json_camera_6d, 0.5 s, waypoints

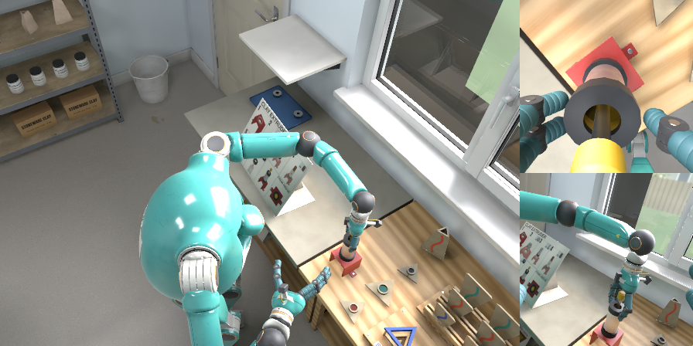R 118 272 1351, 38 -67 64, 89 9 -44, 126, tips 0 -75 146, 12 74 147, -12 74 147. L 327 239 1715, -2 62 78, -13 78 -62, 60, tips 0 39 145, 12 -38 147, -12 -38 147. Base. Camera 1665, 1 -63 -78
{"right": {"position": [0.118, 0.272, 1.351], "rotation": [-0.237, -0.739, -0.630, 0.893, 0.090, -0.441], "gripper": 0.126, "thumb": [0.000, -0.075, 0.146], "index": [0.012, 0.074, 0.147], "middle": [-0.012, 0.074, 0.147]}, "left": {"position": [0.327, 0.239, 1.715], "rotation": [0.992, 0.111, -0.065, -0.127, 0.777, -0.616], "gripper": 0.060, "thumb": [0.000, 0.039, 0.145], "index": [0.012, -0.038, 0.147], "middle": [-0.012, -0.038, 0.147]}, "base": [0.000, 0.000, 0.000]}

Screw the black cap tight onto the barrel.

{"right": {"position": [0.118, 0.272, 1.351], "rotation": [-0.237, -0.739, -0.630, 0.893, 0.090, -0.441], "gripper": 0.126, "thumb": [0.000, -0.075, 0.146], "index": [0.012, 0.074, 0.147], "middle": [-0.012, 0.074, 0.147]}, "left": {"position": [0.329, 0.238, 1.715], "rotation": [0.549, -0.639, 0.538, 0.835, 0.439, -0.331], "gripper": 0.060, "thumb": [0.000, 0.039, 0.145], "index": [0.012, -0.037, 0.147], "middle": [-0.012, -0.038, 0.147]}, "base": [0.000, 0.000, 0.000]}
